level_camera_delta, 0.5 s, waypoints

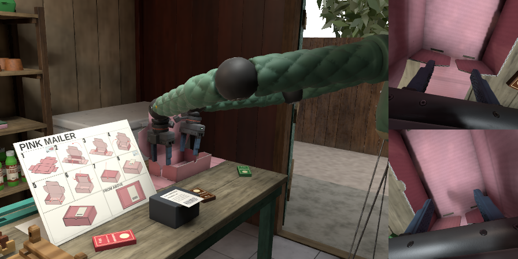R -15 456 1504, -13 98 -15, -70 2 71, 72. L -123 459 1371, 2 100 -2, 78 -3 -62, 65. Base. Camera 538, 0 23 97, 100 -2 0

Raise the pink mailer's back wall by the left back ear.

R532468529498544493497 L500520499502500503497 B500500500
